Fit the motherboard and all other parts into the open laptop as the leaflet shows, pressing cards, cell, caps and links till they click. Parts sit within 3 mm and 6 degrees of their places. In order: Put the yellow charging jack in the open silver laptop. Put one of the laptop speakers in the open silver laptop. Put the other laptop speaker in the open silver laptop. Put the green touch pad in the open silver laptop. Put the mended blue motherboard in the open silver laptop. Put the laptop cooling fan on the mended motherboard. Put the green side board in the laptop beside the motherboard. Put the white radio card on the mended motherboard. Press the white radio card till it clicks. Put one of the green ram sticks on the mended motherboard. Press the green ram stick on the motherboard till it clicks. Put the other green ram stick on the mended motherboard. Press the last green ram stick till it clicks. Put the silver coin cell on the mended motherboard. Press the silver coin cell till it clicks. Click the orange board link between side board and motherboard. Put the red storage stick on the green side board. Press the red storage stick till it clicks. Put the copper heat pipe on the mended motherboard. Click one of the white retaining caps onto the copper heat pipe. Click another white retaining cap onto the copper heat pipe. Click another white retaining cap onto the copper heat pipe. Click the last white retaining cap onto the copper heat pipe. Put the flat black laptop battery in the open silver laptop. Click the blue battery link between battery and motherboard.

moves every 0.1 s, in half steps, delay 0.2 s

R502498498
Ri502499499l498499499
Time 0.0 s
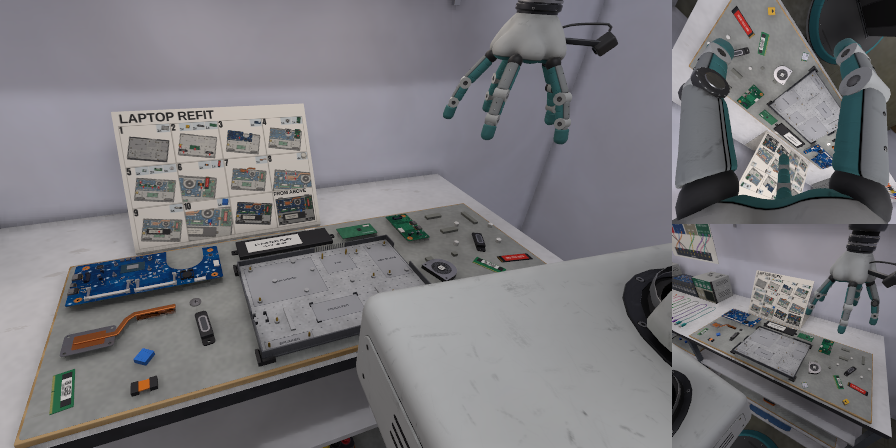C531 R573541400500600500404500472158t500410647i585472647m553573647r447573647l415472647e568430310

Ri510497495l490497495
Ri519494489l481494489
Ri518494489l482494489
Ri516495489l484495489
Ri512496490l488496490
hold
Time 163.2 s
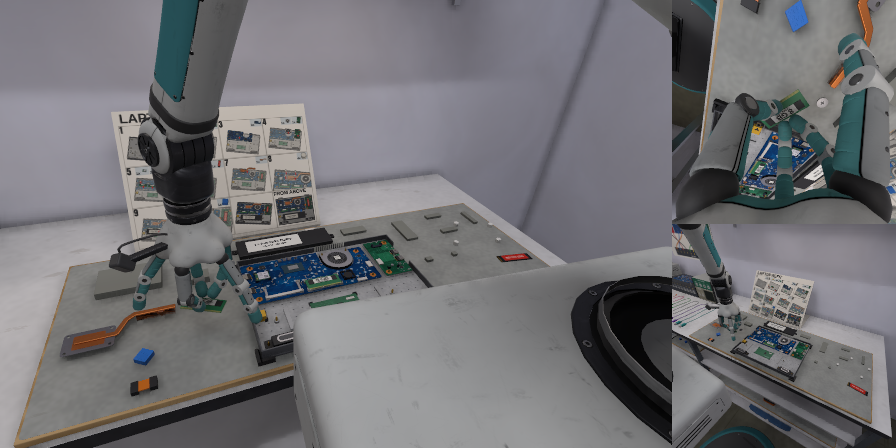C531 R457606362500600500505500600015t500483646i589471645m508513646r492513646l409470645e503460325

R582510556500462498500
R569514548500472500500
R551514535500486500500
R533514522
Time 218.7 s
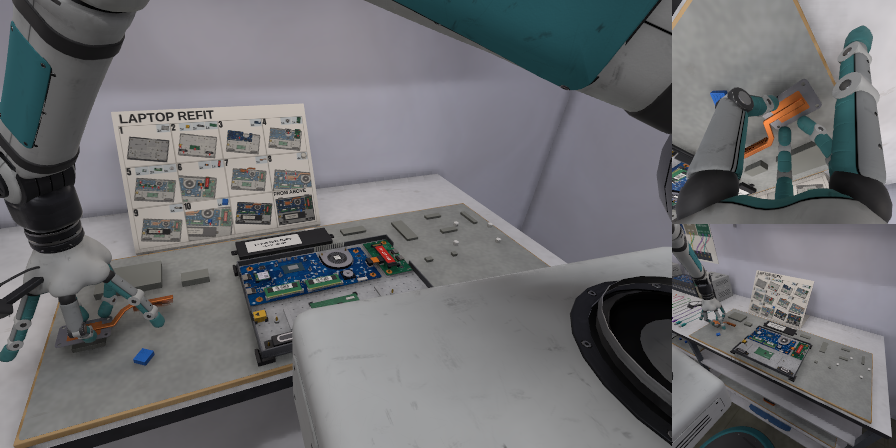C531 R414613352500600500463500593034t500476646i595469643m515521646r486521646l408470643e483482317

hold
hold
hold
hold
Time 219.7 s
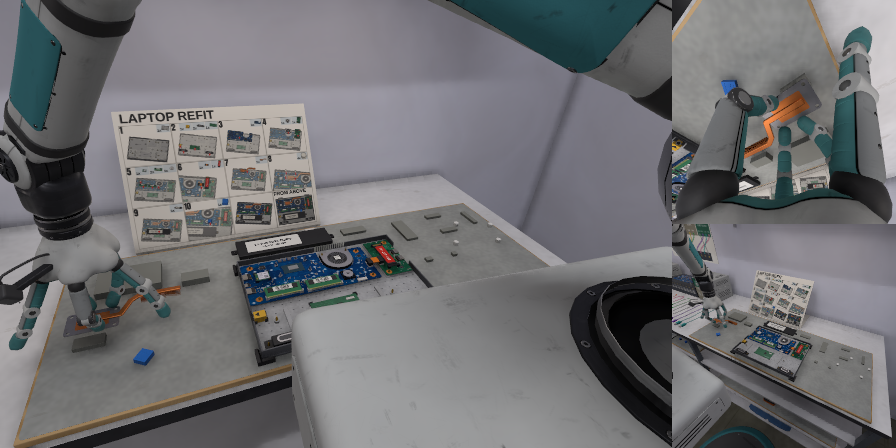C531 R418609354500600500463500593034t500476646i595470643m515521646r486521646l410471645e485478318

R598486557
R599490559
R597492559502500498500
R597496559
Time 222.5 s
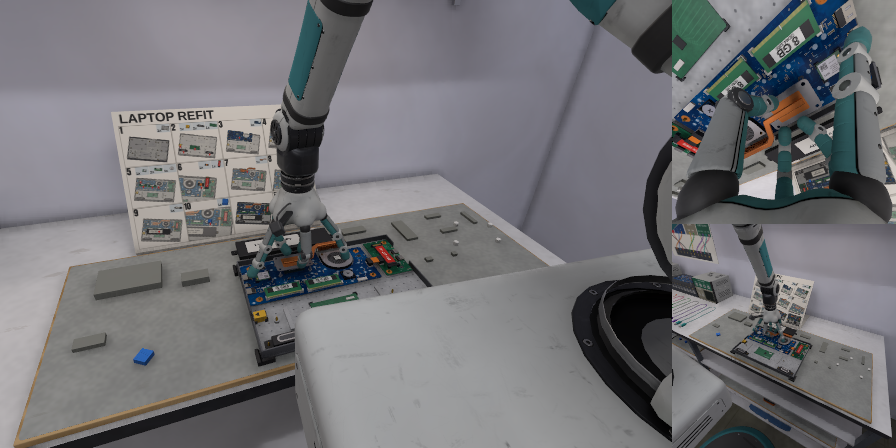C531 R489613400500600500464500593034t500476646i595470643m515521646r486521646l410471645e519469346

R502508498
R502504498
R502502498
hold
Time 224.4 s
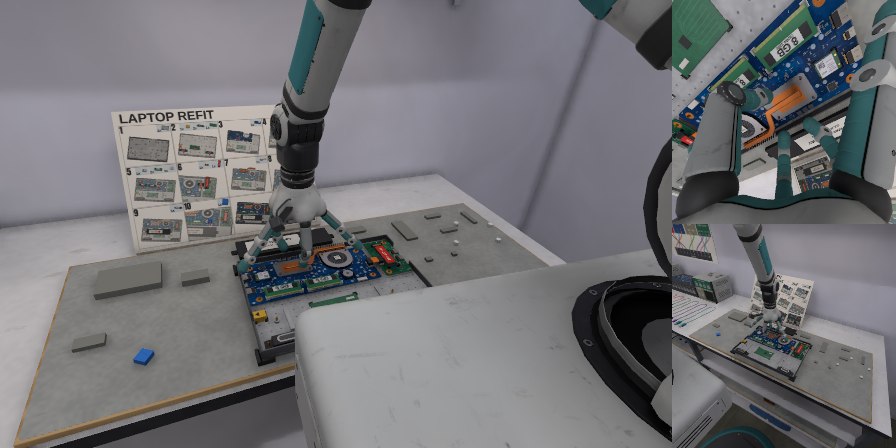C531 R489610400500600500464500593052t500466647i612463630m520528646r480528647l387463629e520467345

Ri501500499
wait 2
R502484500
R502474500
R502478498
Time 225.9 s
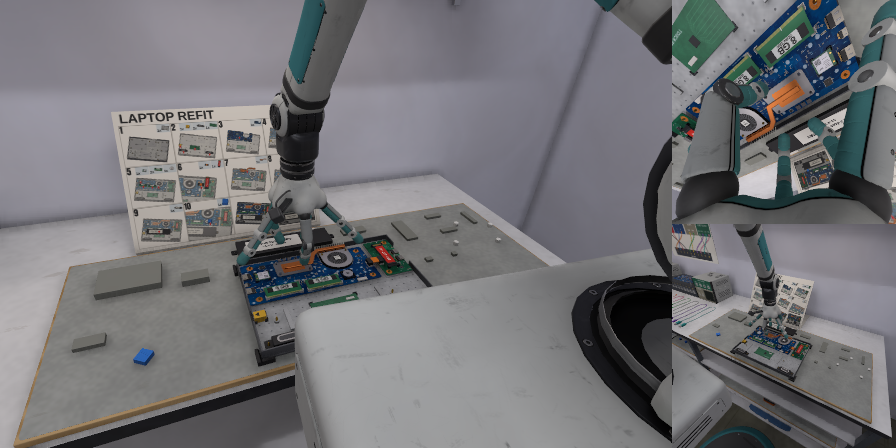C531 R489607400500600500464500593080t500451651i611464631m528538650r472539651l387463629e520464344

Rt500487496
Rt500494498
hold
Rt500500499
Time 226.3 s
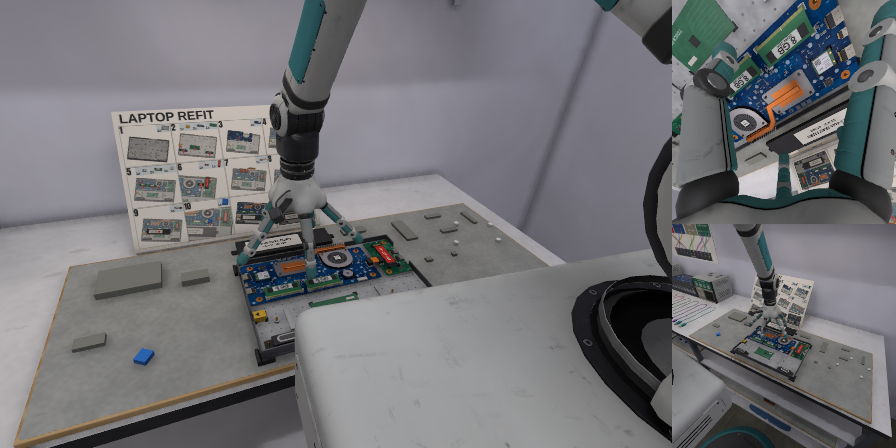C531 R489607400500600500464500593158t500411647i611464631m552571648r448572647l387463629e520464344

R504494499t500510500m498498500r502497500
R508490501t500513500m496495500r504495500
R515486505500502502500t500512500m494492499r506492499
R525486506500504502500t500509500m494492499r506492499
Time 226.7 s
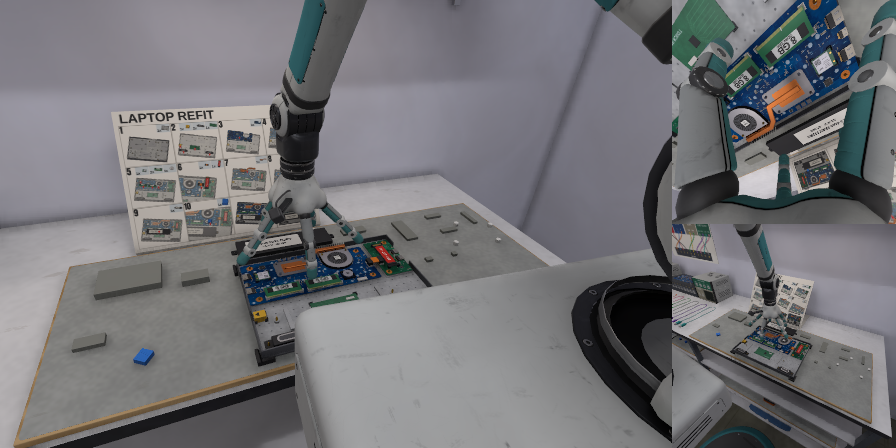C531 R489606400500600500464500593158t500411646i611464631m552572647r448572647l387463629e521464344

R535486508500506500500t500506500m495492499r506492499
R543486511500508500500t500505500m495492500r506492500
R548488514500510500500t500504500m494492500r506491500
R554490517500510500500t500505500m493491500r507491500
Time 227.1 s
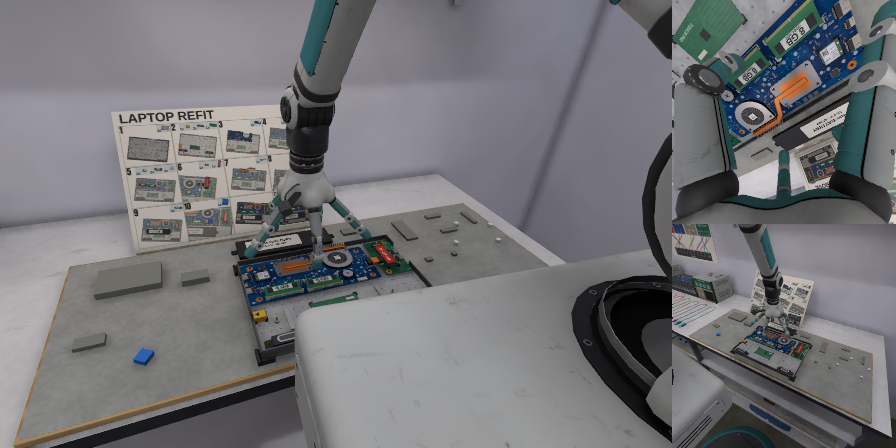C531 R493604401499600500467500594136t500426647i611464631m545562647r455562646l387463629e524462344

R556492518500510500500t500506500m493491500r507490500
R558492518500512500500t500507500m493490500r507490500
R556494518500512500500t500507500m493490500r507490500
R556494518500510500500t500508500m493490500r507490500
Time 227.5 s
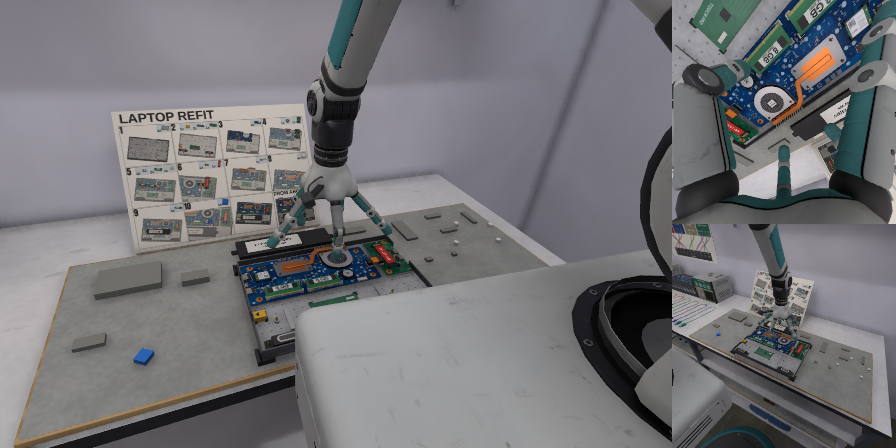C531 R504602405499600500474500596115t500432647i611464631m538552647r463552646l387463629e530460345

R556496518500510498500t500508500m493490500r507490500
R558496518500510498500t500508500m493490498r507490497
R556498518500510500500t500508500m493490494r507490493
R556498518500510500500t500509500m493491490r506491490
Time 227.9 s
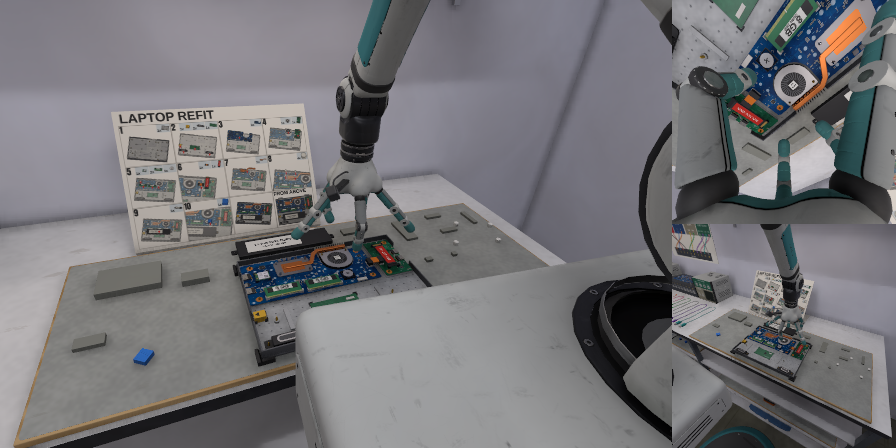C531 R516601409499600500482500598090t500441647i611464631m530541647r471540646l387463629e536460347

R556498518500510500500t500510500m494491489r506492489
R556498518500510500500t500511496m494492491r506492492
R556500518500510500500t500512492m494492495r506492496
R556502516500510500500t500511489m493491498r507491499
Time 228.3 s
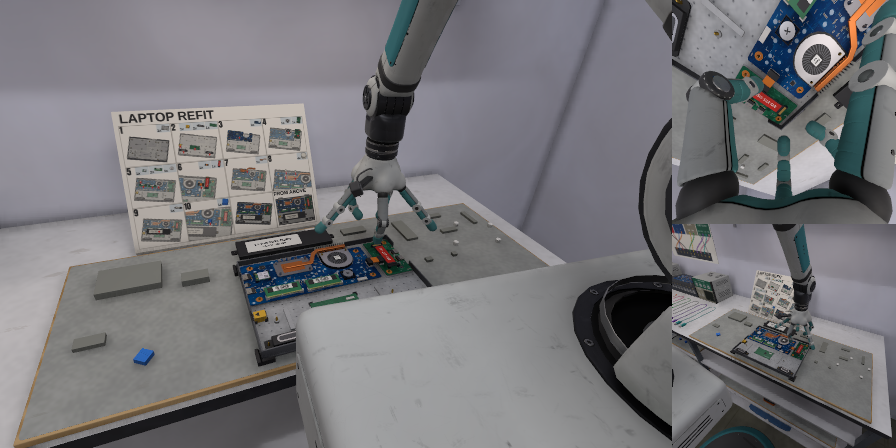C531 R527601413499600500489500599064t500451647i611464631m521529638r479528637l387463629e542460349

R556502516500510500500t500510489m494492499r506491499
R556502518500510500500t500510493m497496500r503496500
R556502518502510498500t500509497m497496500r503497500
R556502518502510498500t500508499
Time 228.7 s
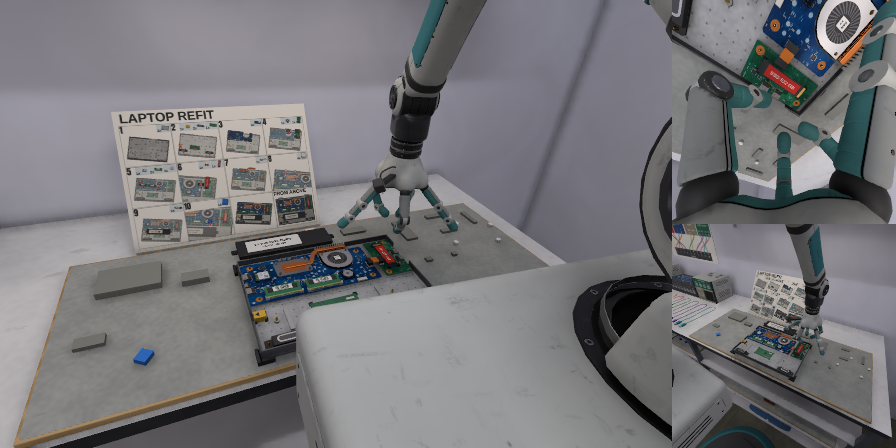C531 R539601417499600499497501600038t500466636i611464631m514519633r486519633l387463629e548462351

R556504518500508500500t500506500
R556506518500508500500t500505500
R554508517500508500500t500501499i501500499m499499499r500499499
R554506517500508500500t500502498i499500501m499498498r501498498l502501502
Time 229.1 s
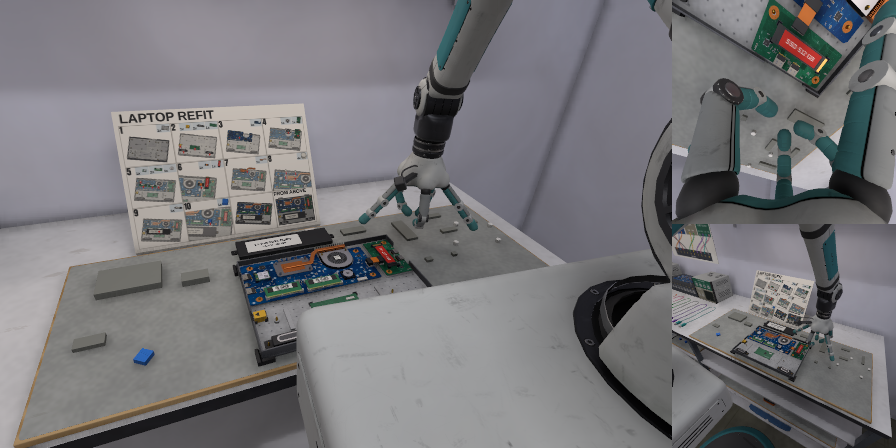C531 R551602421499600500504500600026t500476633i611464630m511516633r489516633l387463629e554464353

R554510515500508500500t500503500i501499499m500500499r500499500l500501500
R554510515500508498500t500502499i501500499m499499499r501499499l501501501
R552512517500508498500t500501500i499500501r501499500l503501503
R548514514500506500500t500501500i502500498m501501501r499501500l499499499
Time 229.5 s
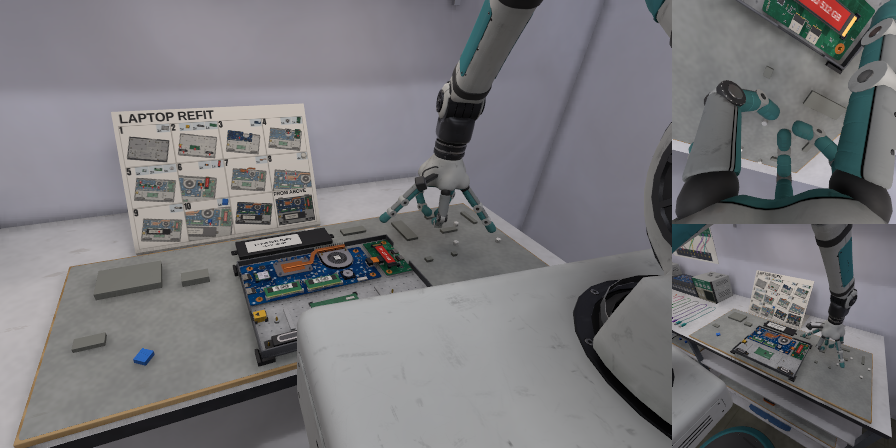C531 R562604425499600499510501600022t500479632i611464631m511514632r489515632l388464630e560468355

R544516514502504500500t500501501m501501501
R539518511
R531518509500502500500
R523518506i503499497
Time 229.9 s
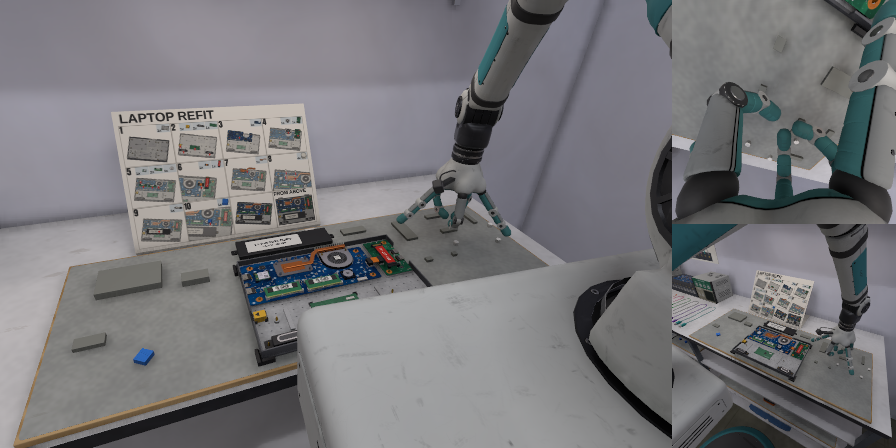C531 R573608429499600500514500599021t500481632i611464631m511515632r489515632l388464630e565472358

R518516503
R510514502
R504510501
R502508498
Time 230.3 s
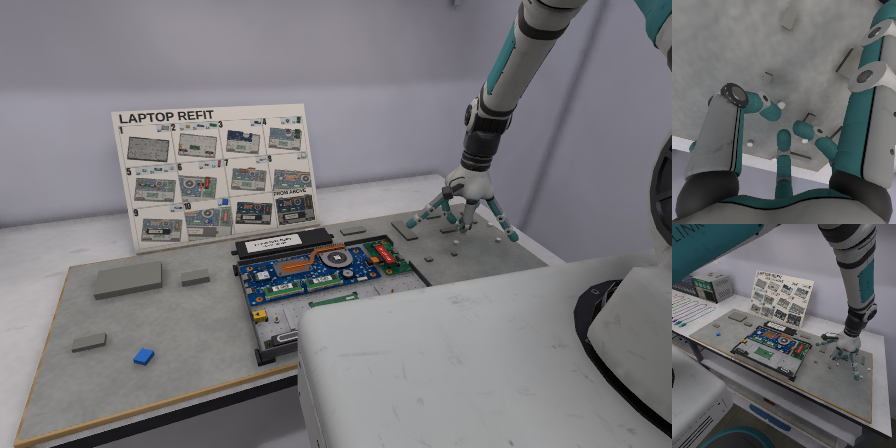C531 R578612430499600499515501599022t500481632i611464631m511515632r489516632l388463630e568477359

R502504498
R500504498
hold
hold
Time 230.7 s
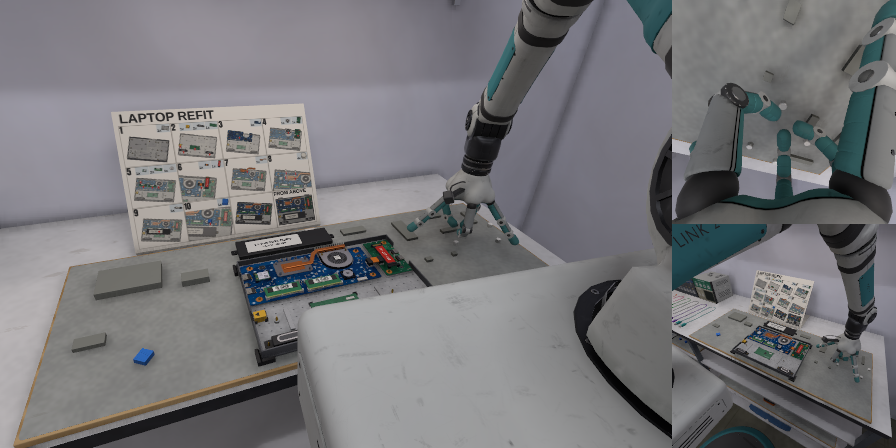C531 R579614431499600499515501599022t500481632i612464630m511515632r489516632l388463630e569479360

R500498500
hold
R500498498
hold
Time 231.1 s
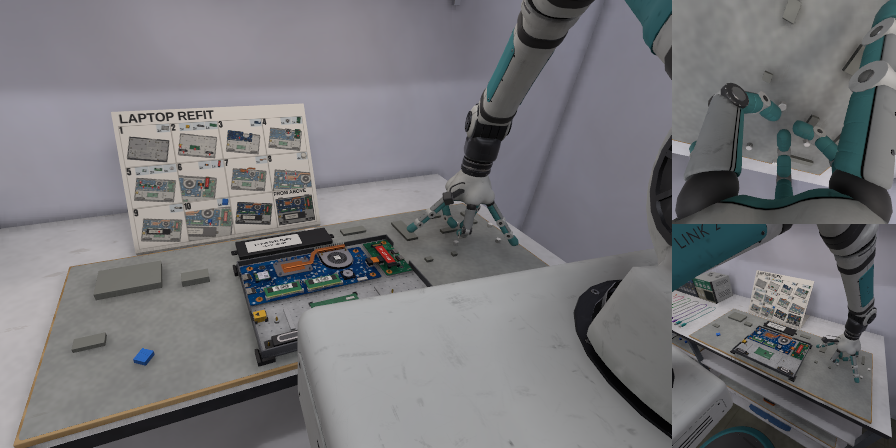C531 R579615431499600500515501599022t500481632i612464630m511515632r489516632l388463630e569479360

hold
R498498498
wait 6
R501508496500500498500
R501520494
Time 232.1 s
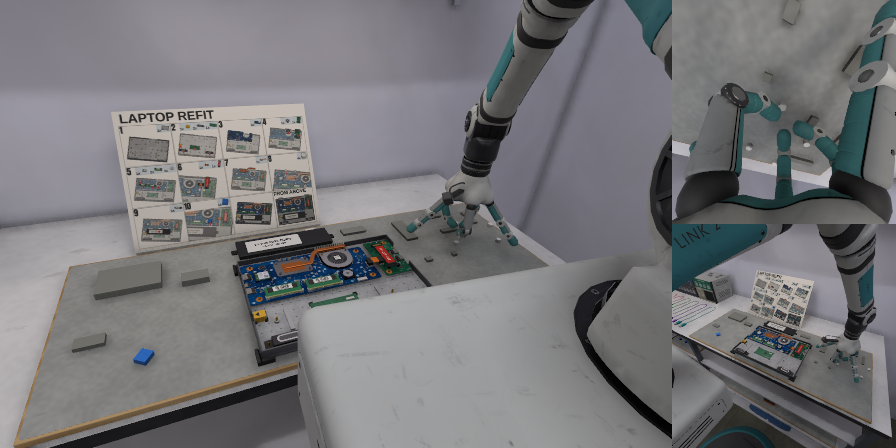C531 R579615431499600500515501599022t500481632i612464630m511515632r489516632l388463630e568479360

R501526494502502498500
R501522496
R501518496
R500514498
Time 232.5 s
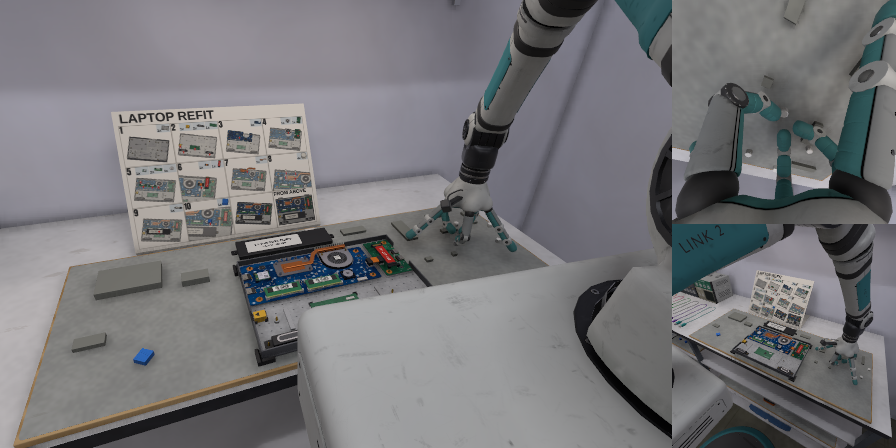C531 R579619430500600500516500599022t500481632i612464630m511515632r489516632l388463630e568481361

R500510498
R500506498
R500502498
hold
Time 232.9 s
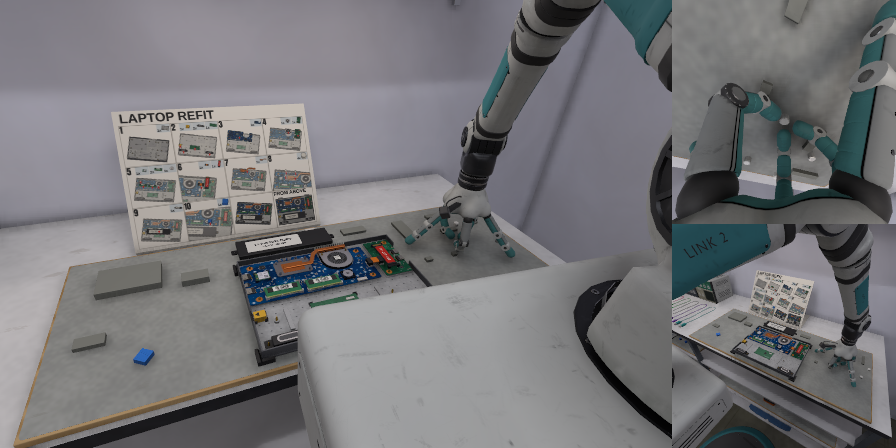C531 R579622430500600500516499599022t500481632i612464630m511515632r489516632l388463630e569483362

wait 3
Rt500503500i501499499m498497500r502497500
Rt500505500m497496500r503496500
hold
Rt500505500m497496500r503496500
Rt500505500m497496500r503496500
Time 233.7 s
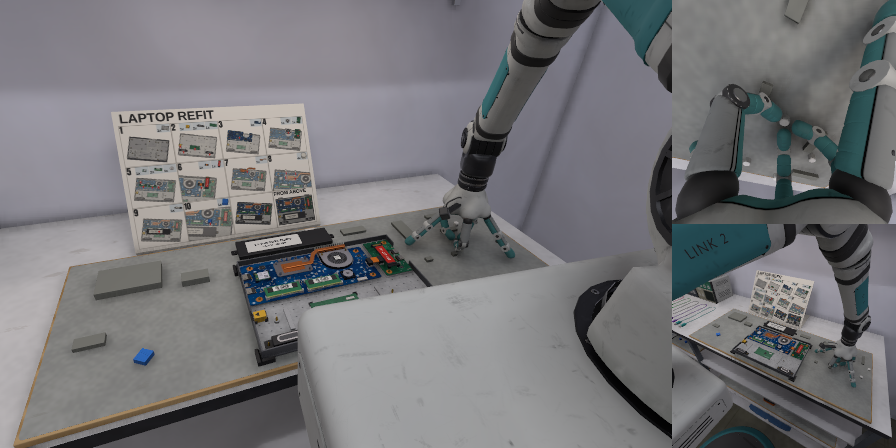C531 R579623430500600501516499599018t500483632i612464630m510514633r490514633l388463630e569484362

Rt500505500m497496500r503496500
Rt500505500m497496500r503496500
Rt500501499m499499499r501499499
Rt500502497i498501502m498498497r501498497l501501501
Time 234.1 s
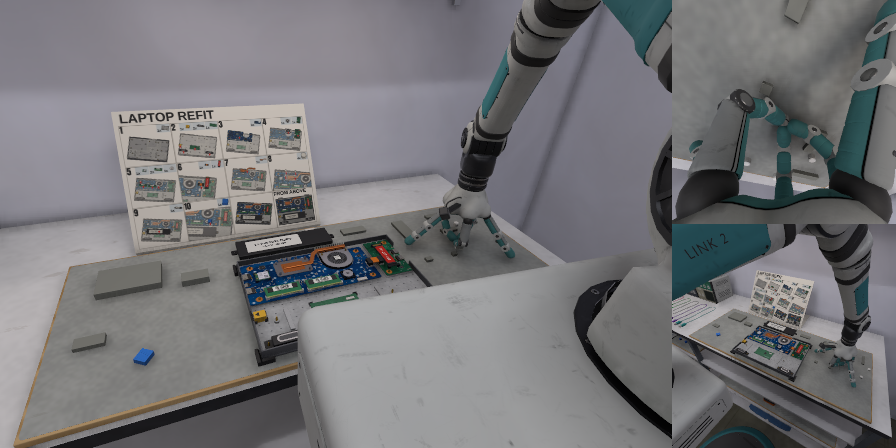C531 R579622430500600501516499599007t500489633i612463629m507510633r493510633l388463630e569484362

Rt500502497i497501503l502501502
Ri496502504r501499498l503501503
Ri496501503m499499499l502501502
hold
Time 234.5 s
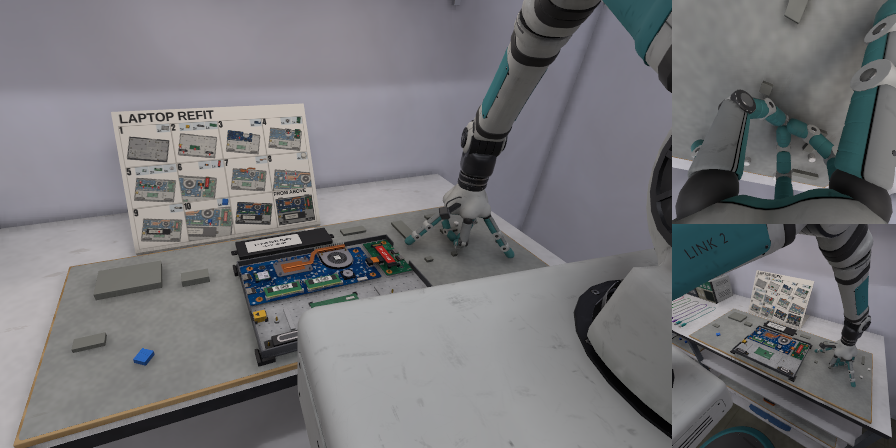C531 R579622430500600501516499599006t500489632i611464631m507509633r493509632l390464632e569484362

Ri498501502l502501502
Ri496502503
R500494498
R500490498i498501501
R500484498i498500502
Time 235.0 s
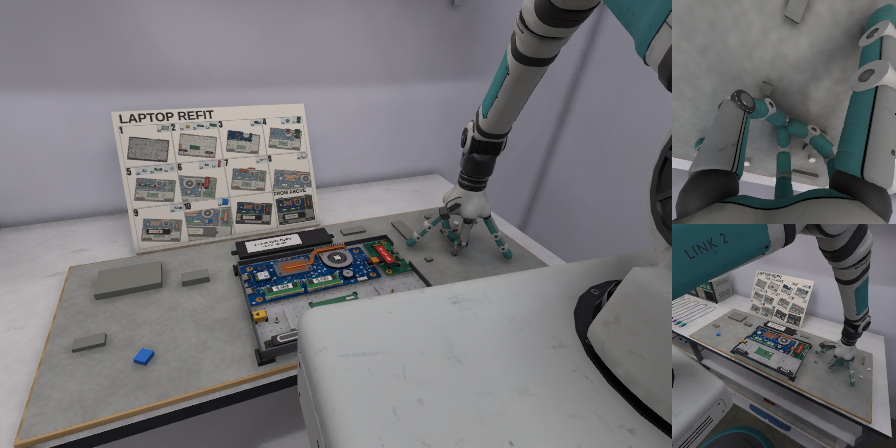C531 R579622430500600501516499599007t500489632i607465635m507509633r493509632l393465634e569484362

R500480498
R500478498
R500476500i502499498r502499499
R500476500
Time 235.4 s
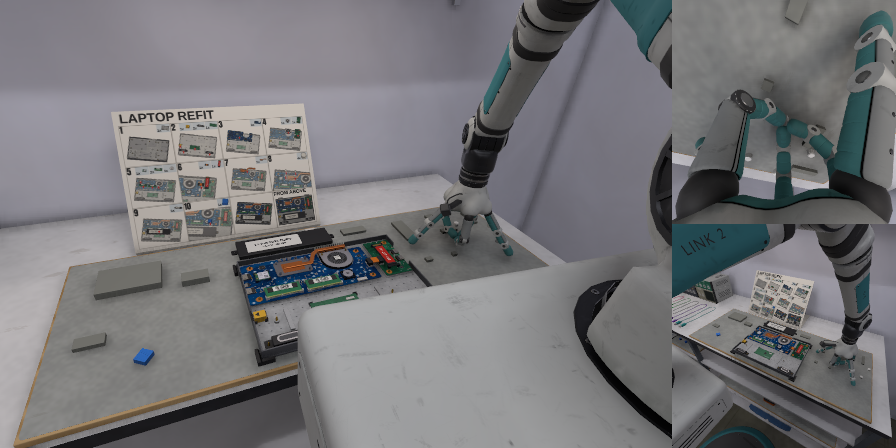C531 R579620430500600500516499599007t500490632i604466637m507509633r492509632l393466635e569482362

R498482498
R498488498
hold
hold
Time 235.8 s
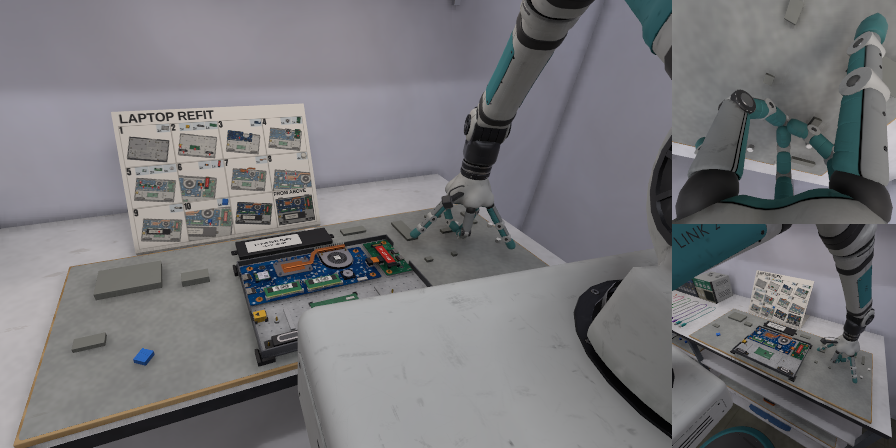C531 R579616430500600501516499599007t500490632i603466638m507509633r493509632l393466635e568479360

hold
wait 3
R485486493500496500500
R466474486500492500500
R437470479500486500500
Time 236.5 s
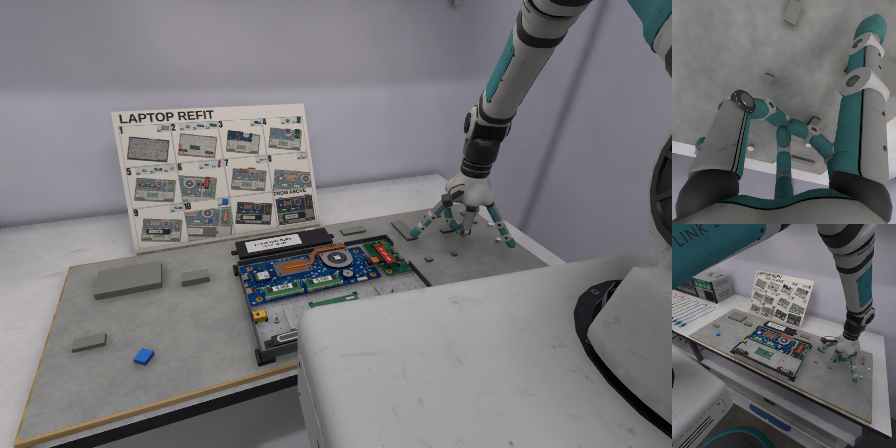C531 R579615430500600500516500599007t500490632i602466638m507509633r493509632l393466635e568478360

R412474471500482500500
R396482468500478500500
R390486465498478500500
R390490465498478502500
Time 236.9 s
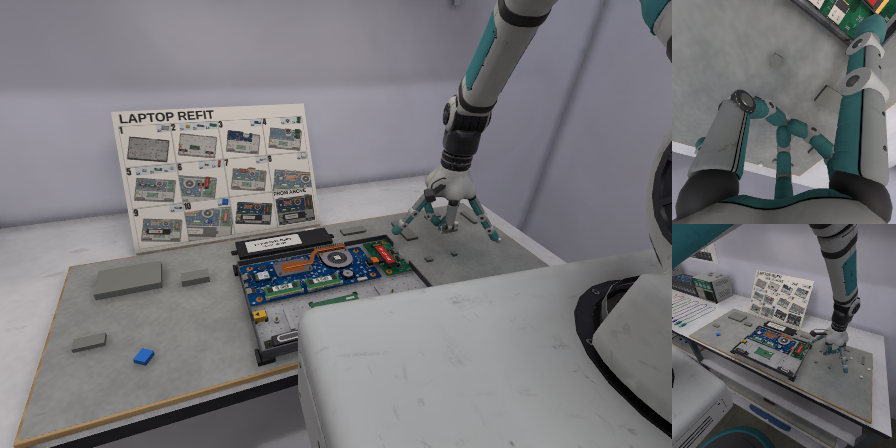C531 R563610425500600501504499600007t500490632i602466638m507509633r493509632l393466635e561472357

R390492465500478502500
R392496466500478502500
R392498466500478500500
R390500465500480500500
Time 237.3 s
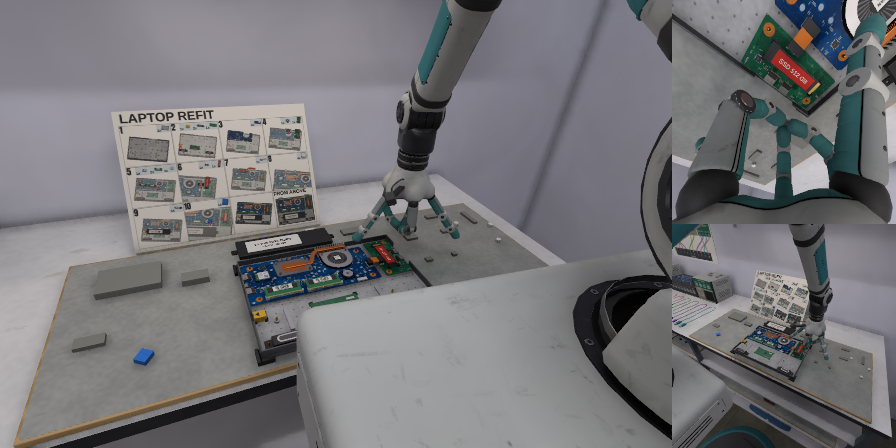C531 R540608418500600500488500599007t500490632i602466638m507509633r493509632l393466635e549467354

R390502465500480502500
R392504466500482502500
R396508466500482502500
R404512469500486502500
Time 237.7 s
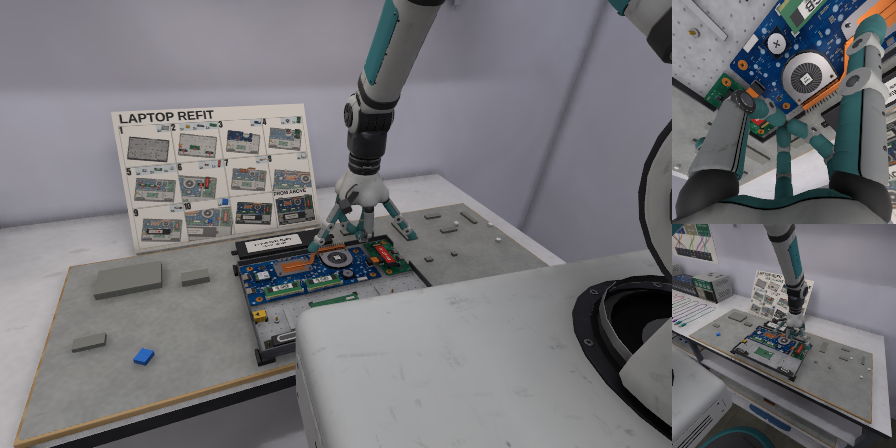C531 R516608411500600500473500596007t500490632i602466638m507509633r493509632l393466635e536465351

R415514473500490502500
R439514479
R462514485
R483510493
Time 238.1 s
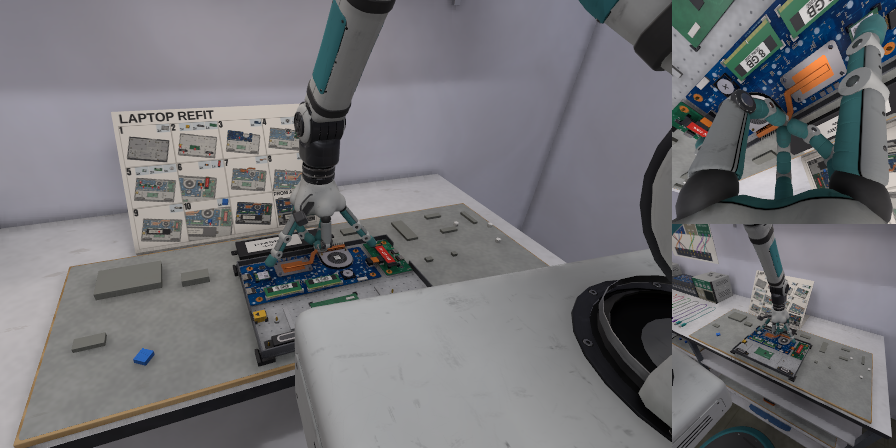C531 R496611405500600500464500593007t500490632i602466638m507509633r493510632l393466635e525468348

R494506497500498500500
R500504498
hold
Rt500501499r503500499
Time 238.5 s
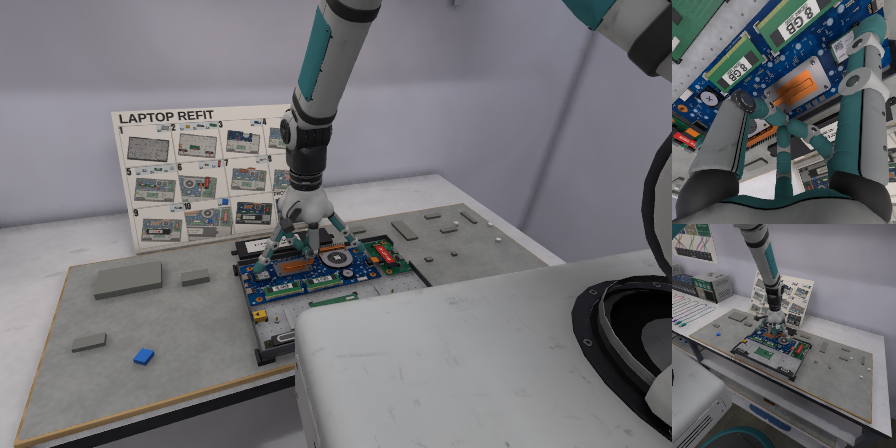C531 R492614404501600500463500593007t500490632i602466638m507509633r493509632l393466635e521470348

hold
hold
hold
hold
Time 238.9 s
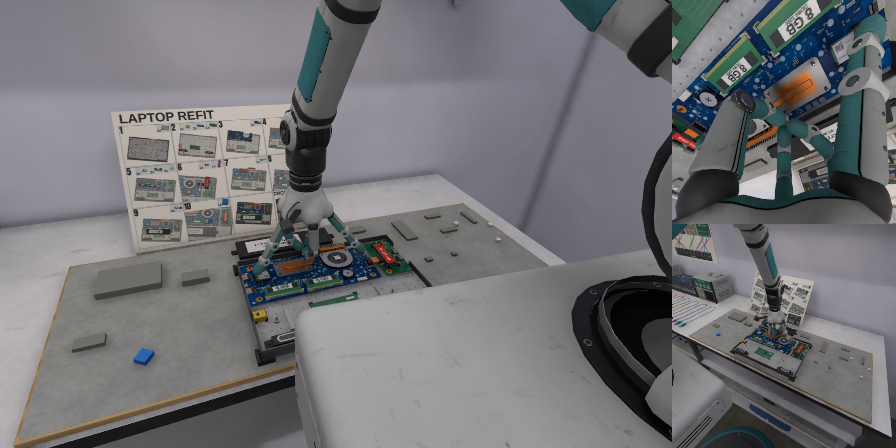C531 R492614404500600500463500593007t500490632i602466638m507509633r493510632l393466635e521471348

R504498501
hold
hold
hold
hold
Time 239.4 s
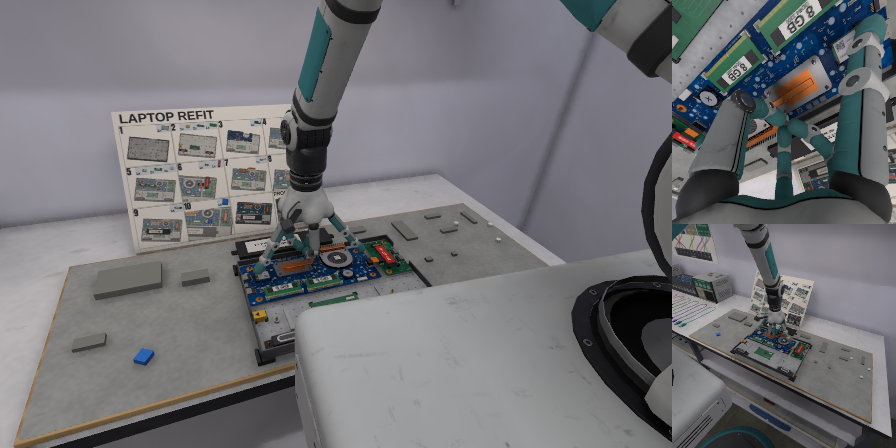C531 R492614404500600500463500593007t500490632i602466638m507509633r493510632l393466635e521471349

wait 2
R500502498500502502500
R498506500
R500508500
R502508500
R502508498
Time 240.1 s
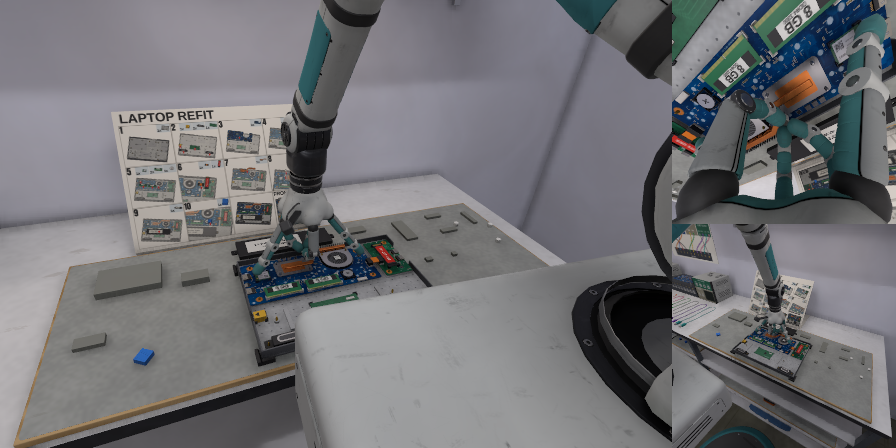C531 R492615404500600500464500593007t500490632i602466638m507509633r493510632l393466635e521471349

R502508498
R502506498
R502506498
R502506498r501499500
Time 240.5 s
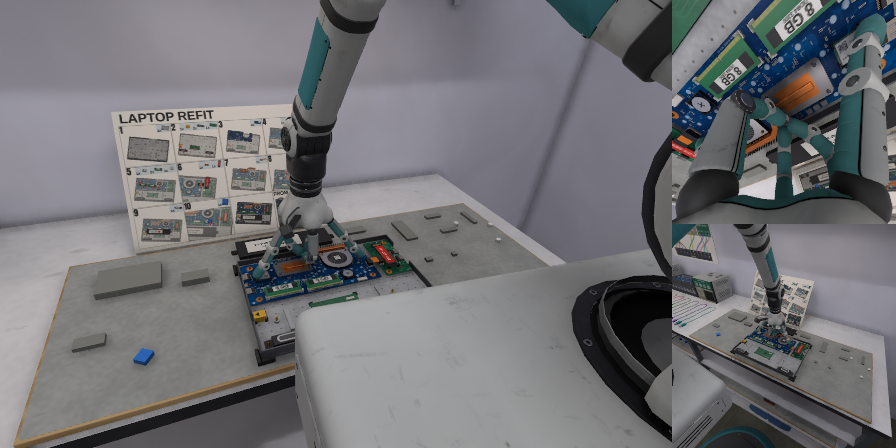C531 R492617404500600500464500593007t500490632i602466638m507509633r493510632l393466635e520473350

R502508498
R502510498
R502512498
hold
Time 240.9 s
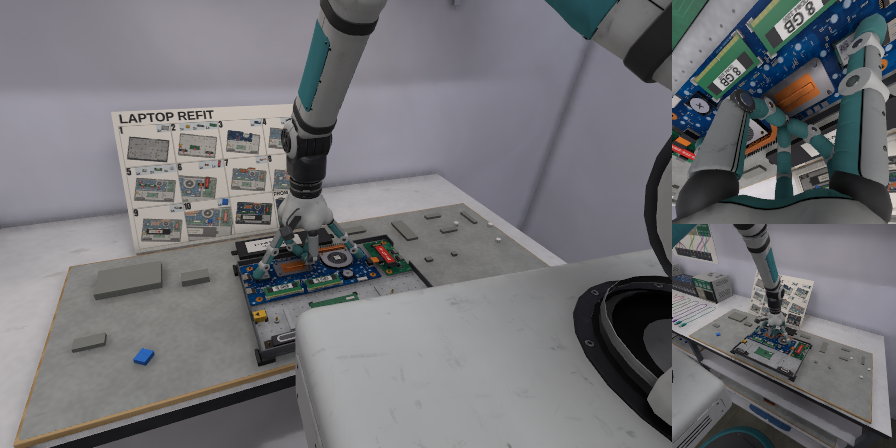C531 R492618404500600500464500593007t500489632i602466638m507509632r493510632l393466635e520473350

hold
R502506498
R502502498
hold
hold
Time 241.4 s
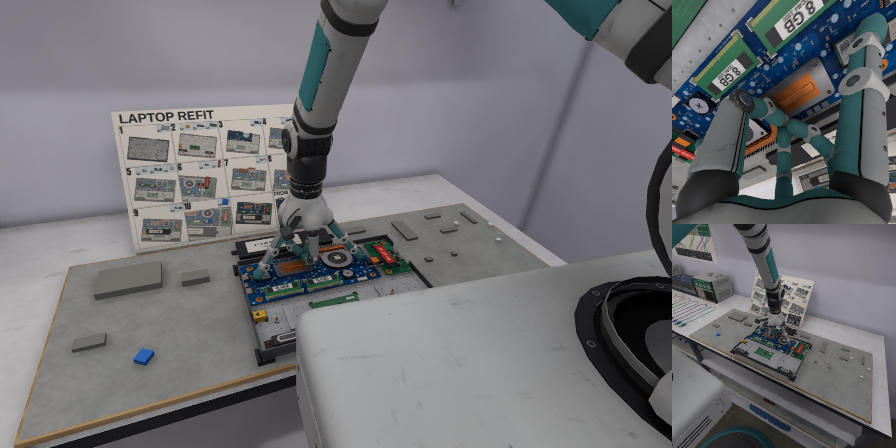C531 R492618404499600500464500593007t500489631i603466638m507509632r493509632l393466635e520474350

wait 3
R502500498t500501500i501500500m499499499r500499500
R502498498t500500499m500499500r500499500
R502496498t500499500m500501500r500501500
R502494498m501501500r499501500
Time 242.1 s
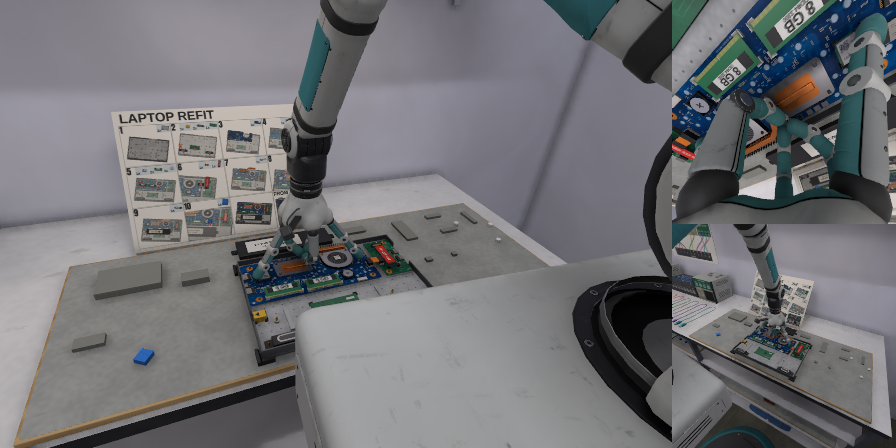C531 R492618404500600500464500593007t500489632i603466638m507509632r493509632l393466635e520473350

R502486498t500498500i499500501m501502500r499502500
R502480498t500494500i505498496m503505500r497504500l497499497
R502476498t500494500i507498494r497504500l495498496
R502478498t500496501
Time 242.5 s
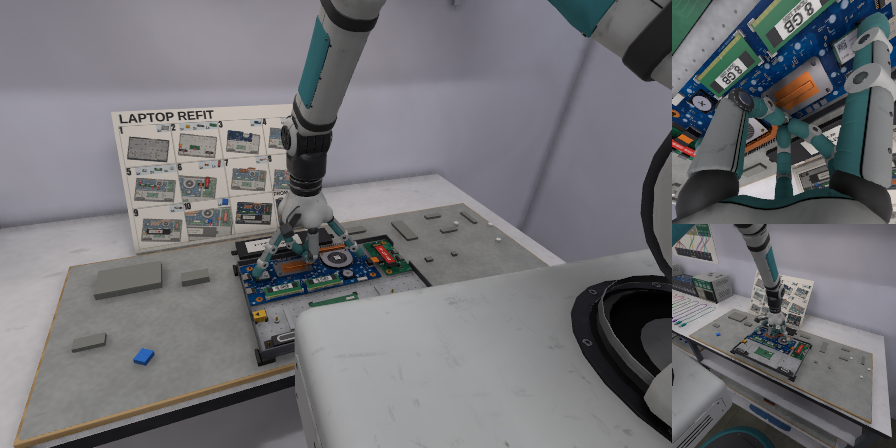C531 R492616404500600500464500593010t500487632i603466638m508510632r492510632l393466635e521472350

R502482498
R502488498i507498494r499501501l497499497
Rm500501500
hold
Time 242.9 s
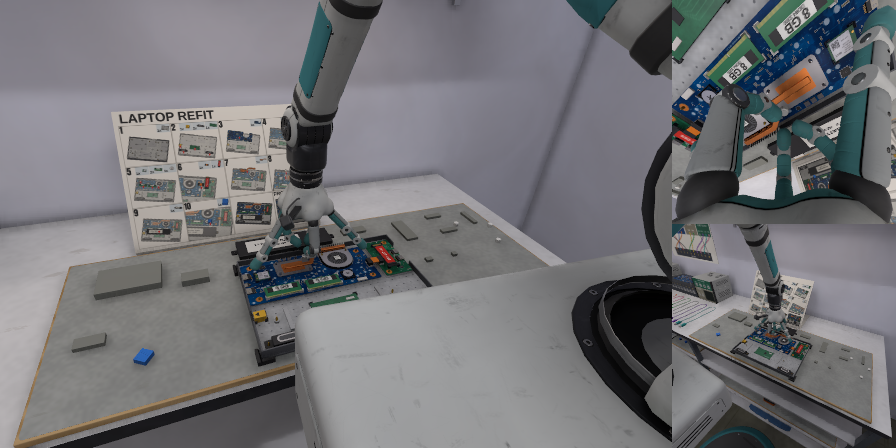C531 R492612404500600500464500593019t500482632i607465635m511514632r490514632l389464631e521470348

Ri503499497
Rl499500499
hold
Ri502499498
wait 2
R518488503500504500500t500499500i501500499m500501500r499501500
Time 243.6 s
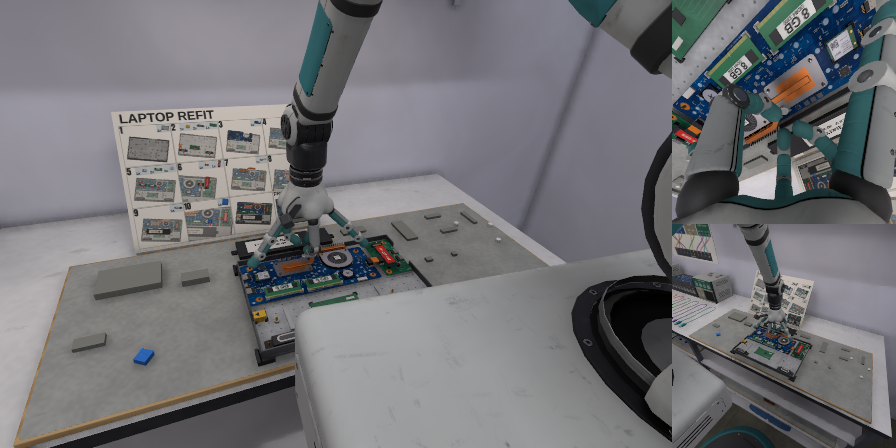C531 R492612404500600500464500593020t500482633i611464631m511515632r489514633l387464629e522469348

R535478508500508500500
R562476515500514500500
R586482521500520500500
R599486525500524500500
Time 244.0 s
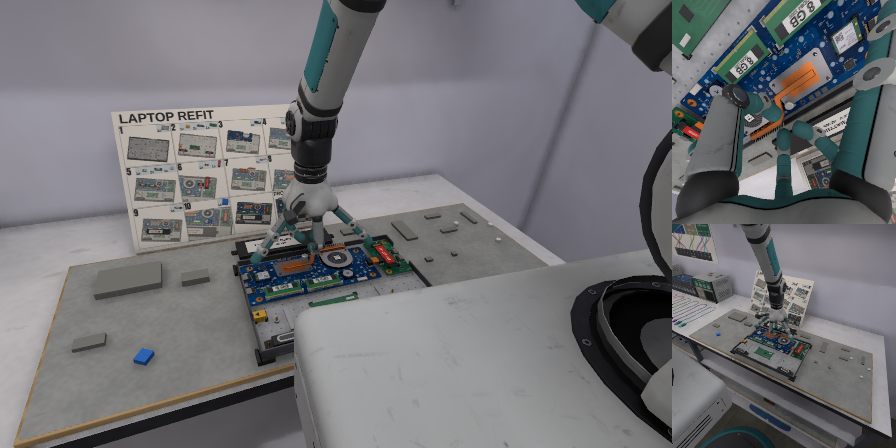C531 R495610405500600500467500594021t500482633i613463629m511515632r489515633l387464629e524467348

R605488526500524500500
R607490526500524500500
R607492528500524500500
R605494526500524498500
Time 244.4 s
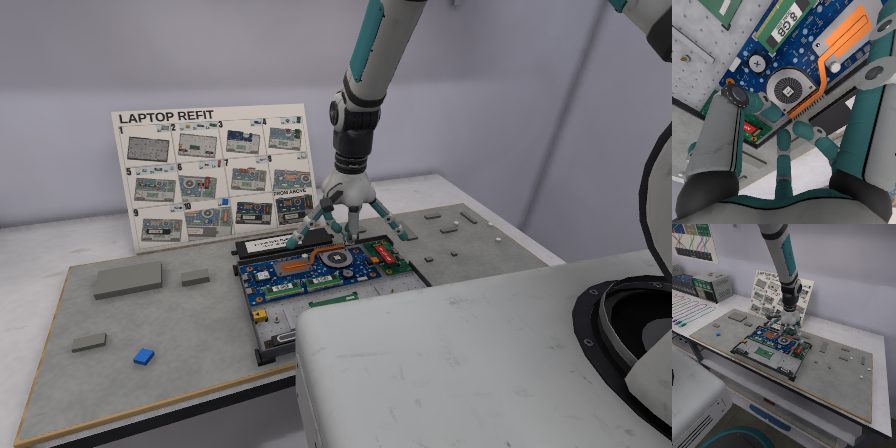C531 R515607410499600500482500598022t500481633i613463629m511515632r489515633l387464629e534464350

R605496526500524498500
R605498526500522498500
R607498526500522500500
R605500528500522500500
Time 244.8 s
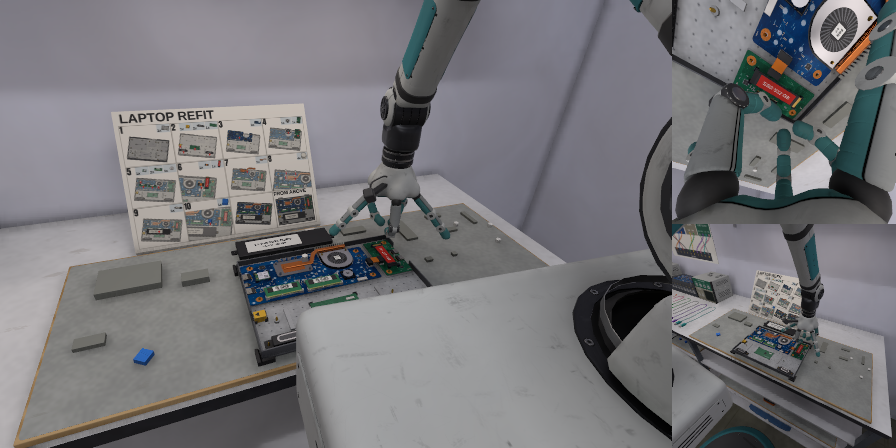C531 R537606416499600500500500600022t500481633i613463629m511515632r489515633l387464629e546464352

R605500528500522498500
R605502526500522498500
R605502526502522498500
R605506526500520500500
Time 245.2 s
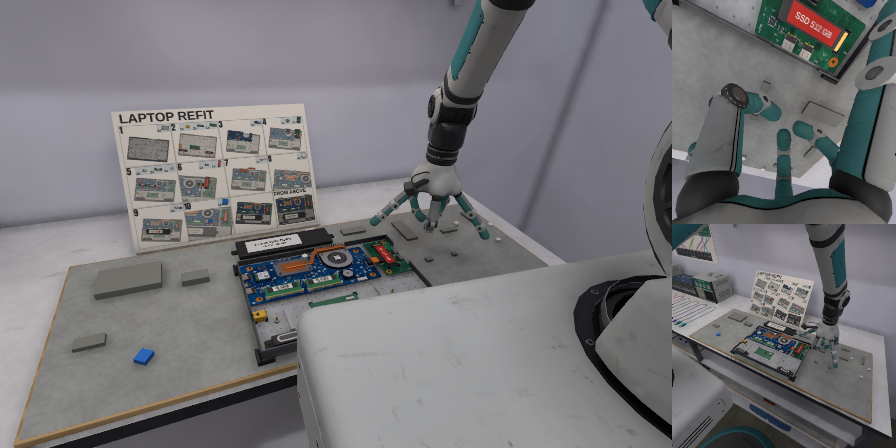C531 R560606423499600499516501599022t500481633i613463629m511515632r489515633l387464629e558467355

R603506526500520500500
R603510526500518498500
R599512525502516498500
R590514521500512498500
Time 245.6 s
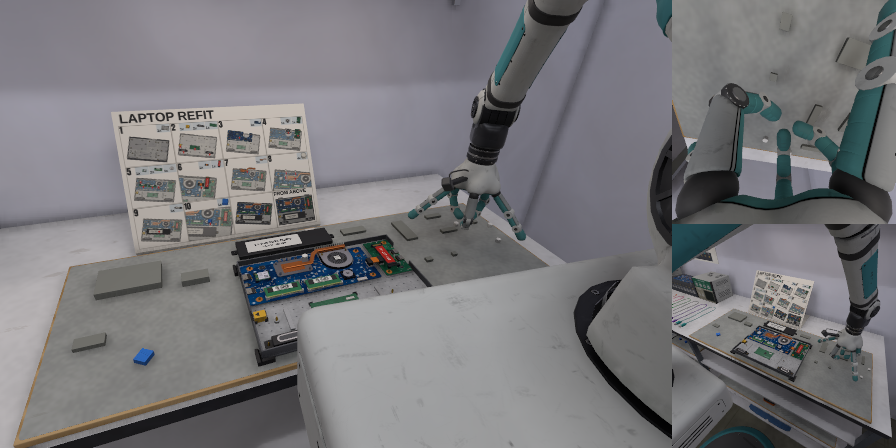C531 R582607428499600499532501595022t500481633i613463629m511515632r489515633l387464629e570473357

R576516519500508498500
R553518513
R531516507
R516512503
